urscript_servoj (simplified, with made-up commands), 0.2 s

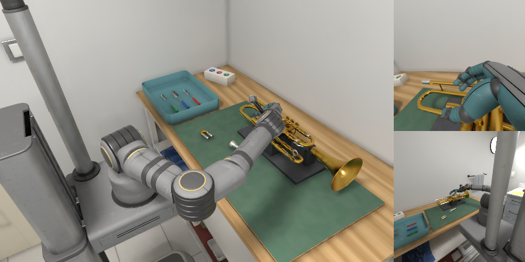R joints 79 88 90 105 -48 32 25, 545 25 186, 1 86 -51, 100 -1 1, 41, tips 12 12 104, 20 65 105, 5 66 105. Torso joints 580. Base. Camera -11 -626 747, 33 73 -60, 88 -47 -8
servoj([1.3770, 1.5405, 1.5776, 1.8376, -0.8435, 0.5549, 0.4386])
rq_move(126)
set_thumb([0.012, 0.012, 0.104])
set_index([0.020, 0.065, 0.105])
set_middle([0.005, 0.066, 0.105])
set_torso([0.580])
set_base([0.000, 0.000, 0.0000])

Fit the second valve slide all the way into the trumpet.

servoj([1.4285, 1.5195, 1.5816, 1.9086, -0.8391, 0.5388, 0.4594])
set_middle([0.005, 0.067, 0.105])
set_base([0.000, 0.000, -0.0003])
